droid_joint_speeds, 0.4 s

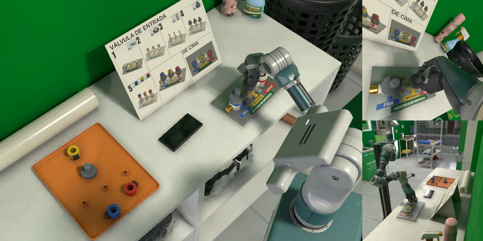R joints -20 39 52 106 29 -81 23, 321 -621 1006, 3 -2 -100, 61 -79 3, 7, tips 3 31 124, 27 60 125, 7 45 69, -10 41 62, -22 41 57. Torso joints 811. Base. Camera 147 392 2127, 23 -54 -81, -91 -41 1

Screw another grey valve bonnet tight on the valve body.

[0.00, 0.00, 0.00, 0.00, 0.00, 0.00, 0.00, 1.00, 0.030, 0.028, -0.003, -0.017, -0.027, -0.009, 0.000, 0.000, 0.000, 0.000, 0.000, 0.000, 0.000, 0.000, 0.000, 0.000, 0.000, 0.000, 0.000]
